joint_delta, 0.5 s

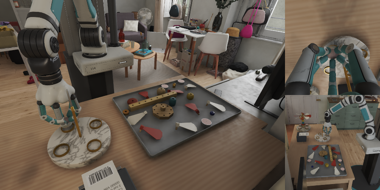R joints 31 21 107 0 51 -54, 493 -260 66, 0 0 -100, 92 39 0, 23, tips 0 -20 145, 20 -7 145, 12 16 145, -11 16 145, -20 -6 145. Torso joints 580. Base. Camera 959 -258 431, -68 47 -56, 55 83 3

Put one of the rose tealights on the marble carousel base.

R498501501499495502488t500504498i492502496m496495497r504495497l507502497
